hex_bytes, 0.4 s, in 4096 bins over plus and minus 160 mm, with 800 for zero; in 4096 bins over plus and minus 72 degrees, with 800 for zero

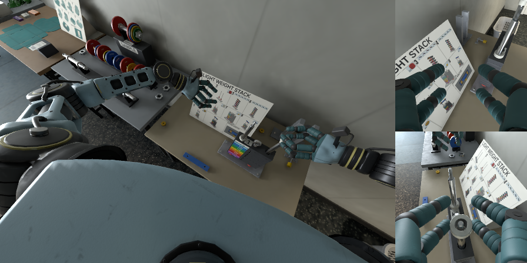R 306 411 182, -62 50 61, 70 1 71, 25, tips 19 -20 131, 19 21 131, -19 21 131, -19 -21 131. L 60 446 383, 85 51 -8, -9 0 -100, 42, tips 19 29 131, 19 -29 131, -19 -29 131, -19 29 131. Base. Camera 784, 0 90 44, 100 0 0

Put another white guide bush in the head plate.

6848008DE800800800C688008008008008008008008008008008008007FE8017FC800800800A05800800800800800800800800800800800800800800800
